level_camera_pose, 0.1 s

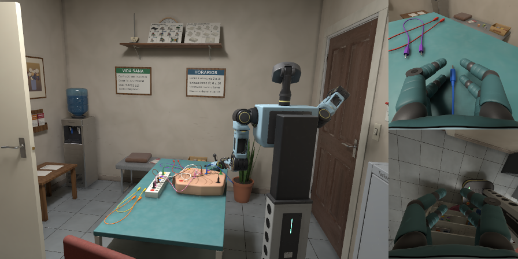R 805 502 1770, 10 100 -1, 9 -2 -100, 24, tips 18 -20 131, 19 20 131, -19 20 131, -19 -20 131. L 124 666 1860, -56 43 71, 78 0 62, 23, tips 19 20 131, 19 -20 131, -19 -22 132, -19 20 131. Base. Camera 693, 0 19 98, 100 -2 0
R701626692510600499509498400024t500500500i500500500m500500500r500500500 L531666715444543571578500562023t500500500i500500500m500500500r500500500 B500500500

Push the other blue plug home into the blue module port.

R701626693510599499509498400023 L531667715444543570578500563023m500503499
